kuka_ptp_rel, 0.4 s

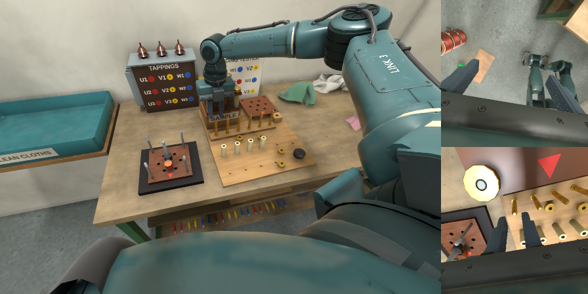R joints 102 42 -114 78 103 -76 47, 545 -278 125, -1 1 -100, -25 -97 -1, 24. L joints 0 115 17 117 120 -93 32, 332 365 313, 0 0 -100, 0 -100 0, 110. Torso joints 387. Base. Head -30 48. Camera 98 -39 513, 58 -34 -74, -50 -87 0

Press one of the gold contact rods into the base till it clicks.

R: PTP_REL {A1 -1.29, A2 -0.14, A3 -0.08, A4 -0.31, A5 -0.58, A6 1.10, A7 -0.04}
R: GRIP(24.7)
L: PTP_REL {A1 -0.08, A2 0.05, A3 0.03, A4 -0.03, A5 0.02, A6 0.04, A7 -0.01}
